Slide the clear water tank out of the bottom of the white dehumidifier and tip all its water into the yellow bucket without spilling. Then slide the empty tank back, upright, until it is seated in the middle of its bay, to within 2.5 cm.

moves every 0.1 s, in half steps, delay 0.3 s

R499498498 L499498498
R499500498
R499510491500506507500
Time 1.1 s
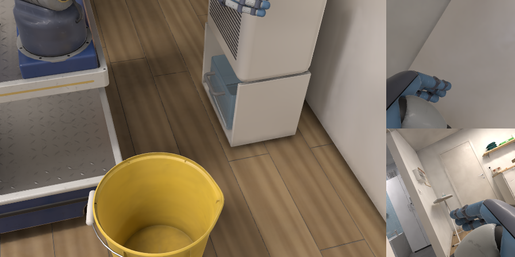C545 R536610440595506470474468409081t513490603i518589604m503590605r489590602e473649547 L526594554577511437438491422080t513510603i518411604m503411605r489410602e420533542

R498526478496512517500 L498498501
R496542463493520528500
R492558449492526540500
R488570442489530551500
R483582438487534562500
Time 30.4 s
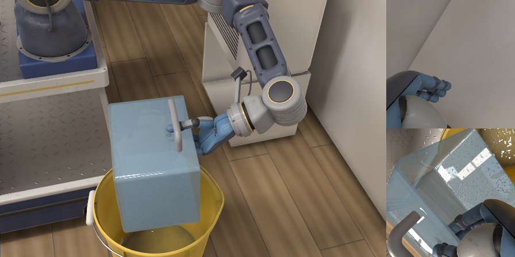C545 R496663406403483483483599497000t512530604i518541605m503542604r490541601e517631486 L526594554577511437438491422080t513510603i518411604m503411605r489410602e420533542

R534476486509490464500r500499500
R531478490510490466500
R532480495510490466500
R531484497510490466500
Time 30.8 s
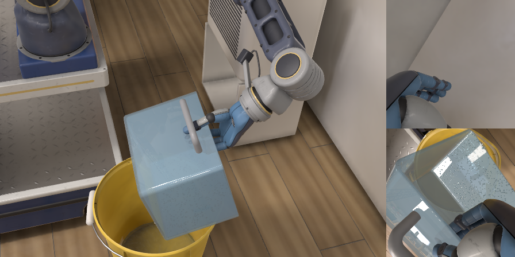C545 R503659402403507477507600502000t512530604i518541604m503542604r490541601e518617483 L526594554577511437438491422080t513510603i518411604m503411605r489410602e420533542

R529486501510490466500
R527488502511490465500t504530484r501497499
R528490507512490467500
R527494509512488467500
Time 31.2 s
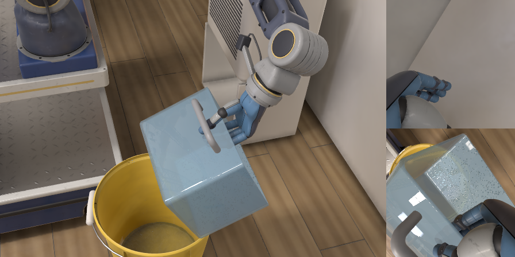C545 R511656400412537471535593512000t511531604i518541604m503542604r489542602e516604482 L526594554577511437438491422080t513510603i518411604m503411605r489410602e420533542

R524498513512488467500
R524498516515488467500e474438492
R523502521516488469500
R520504525515488467500t504528485i497480488m501493497r500496498
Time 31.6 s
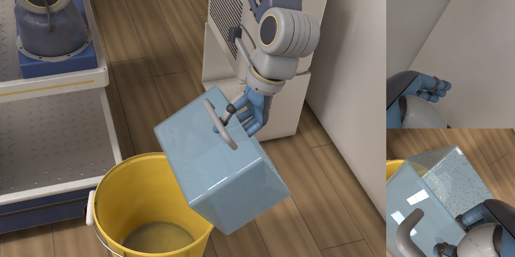C545 R518656402427561469556580524000t512531604i518541605m503542605r490543602e513592482 L526594554577511437438491422080t513510603i518411604m503411605r489410602e420533542

R519508531515488467500
R517512536516486469500
R513516541519486470500
R511518545519486470500
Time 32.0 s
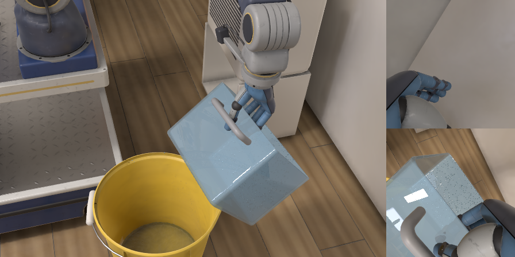C545 R523658407446580471570561538000t512531603i518542605m504543605r489543603e508580480 L526594554577511437438491422080t513510603i518411604m503411605r489410602e420533542

R508524551520486471500
R504530556520486471500
R501534563522486470500
R495540569523484472500t504528485m499493495r501495498
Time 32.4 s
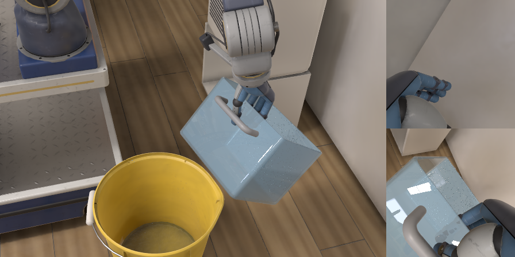C545 R527663417469593479576538553000t512531603i518542605m505542605r489543602e503572478 L526594554577511437438491422080t513510603i518411604m503411605r489410602e420533542

R487550574524486474500e506510480
R482560577522488475500e516524481
R474566577521488477500e524536478
R468568574520490479500m501494497e529548475
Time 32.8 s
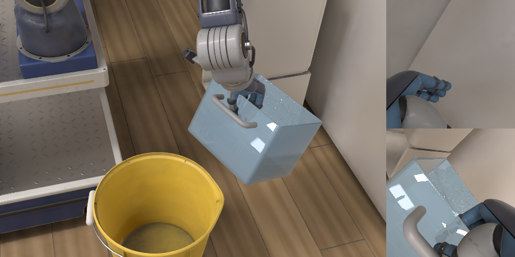C545 R527672431490599492574513565000t512531603i518542605m503542605r489543603e500568474 L526594554577511437438491422080t513510603i518411604m503411605r489410602e420533542

R463572570517492482500e533560477
R460572565515494486500e534570479
R455574560513498487500
R452574560512500488500
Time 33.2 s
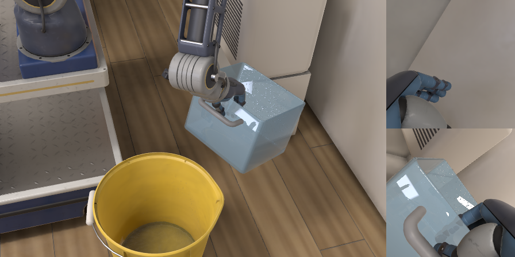C545 R522688448506600507570491571000t512531603i518542605m502542605r489542603e505576470 L526594554577511437438491422080t513510603i518411604m503411605r489410602e420533542

R448574560510500489500
R447572558510502489500e528604488
R445570560509504492500
R444568562507506493500
